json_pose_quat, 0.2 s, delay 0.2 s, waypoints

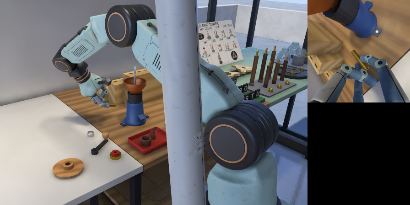R 600 -49 74, -1 -57 -82, 1 82 -57, 21, tips 0 28 102, 11 5 147, -13 6 148. Base. Camera -306 468 552, 69 -59 -42, -64 -77 3
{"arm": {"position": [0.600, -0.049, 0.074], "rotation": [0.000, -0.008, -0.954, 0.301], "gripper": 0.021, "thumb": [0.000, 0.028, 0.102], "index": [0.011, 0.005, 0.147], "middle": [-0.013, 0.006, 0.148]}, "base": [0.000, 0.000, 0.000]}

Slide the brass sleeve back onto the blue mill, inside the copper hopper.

{"arm": {"position": [0.616, -0.015, 0.073], "rotation": [0.001, -0.007, -0.996, 0.091], "gripper": 0.005, "thumb": [0.000, 0.028, 0.103], "index": [0.004, 0.005, 0.145], "middle": [-0.005, 0.004, 0.144]}}
